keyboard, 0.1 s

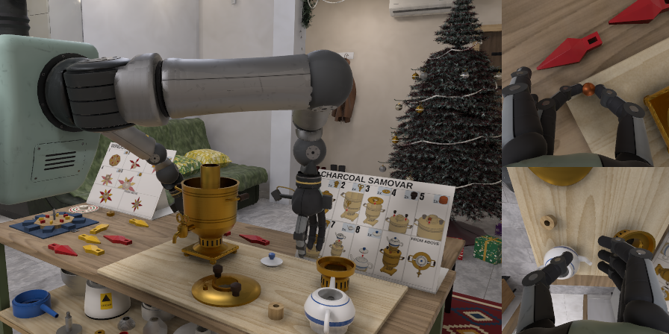R 139 379 991, 0 100 -1, 45 1 89, 39, tips 0 -29 145, 23 28 147, 0 27 147, -23 27 147. L -172 495 1472, 44 87 21, 42 1 -91, 16, tips 0 23 145, 23 -85 142, 0 -11 146, -23 -85 142. Base. Camera 536, 0 19 98, 100 -1 0

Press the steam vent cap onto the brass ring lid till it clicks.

L> a6 r12 w8 q4 x14 thumb 0 3 0 index 0 2 2 middle 0 -3 1 ring 0 2 2
